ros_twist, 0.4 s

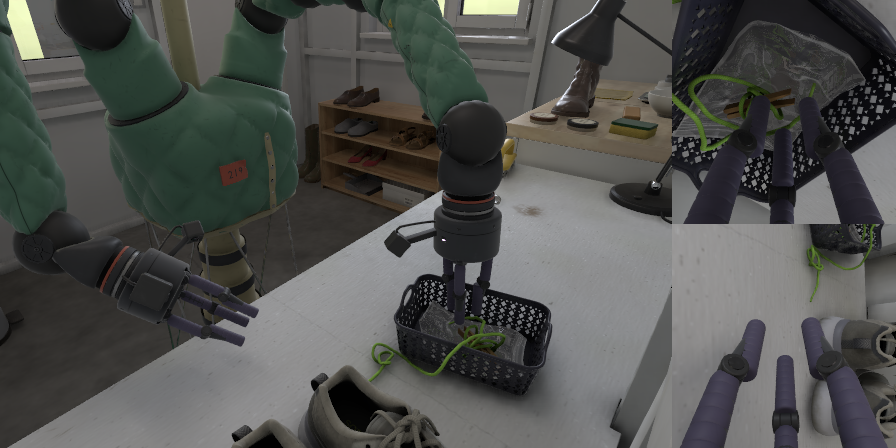R 489 -268 68, 62 58 -52, 33 41 85, 32. L 690 -36 59, 10 -2 -99, -96 26 -10, 26. Camera 877 -496 440, -60 65 -47, 74 67 -2

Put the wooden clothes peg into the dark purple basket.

right_twist: {linear: {x: 0.000, y: 0.000, z: 0.000}, angular: {x: 0.00, y: 0.00, z: 0.00}}
right_gripper: {position: 0.032}
left_twist: {linear: {x: -0.051, y: 0.016, z: 0.155}, angular: {x: 0.00, y: 0.00, z: 0.00}}
left_gripper: {position: 0.026}
